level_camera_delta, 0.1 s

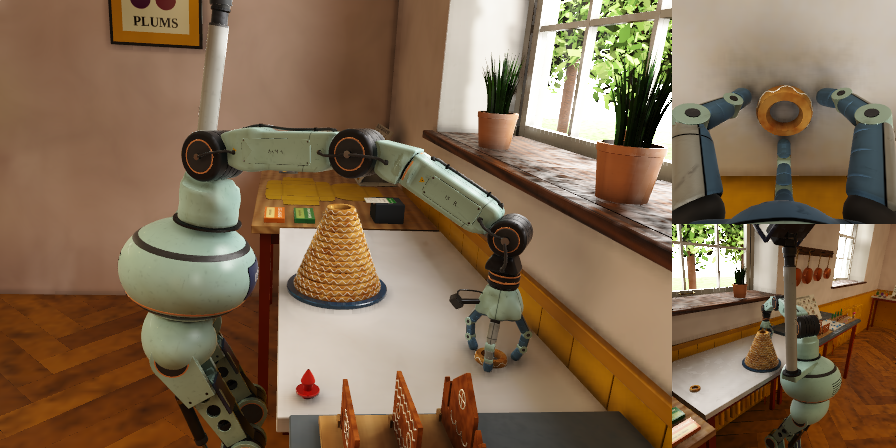R 345 544 998, 0 100 0, 41 0 91, 79, tips 0 -48 147, 41 24 147, -41 24 146. Base. Camera 1359, 1 28 96, 100 -5 0

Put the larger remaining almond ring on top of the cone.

R500501500500500500494t500506500i495497500m505497500 B500500500
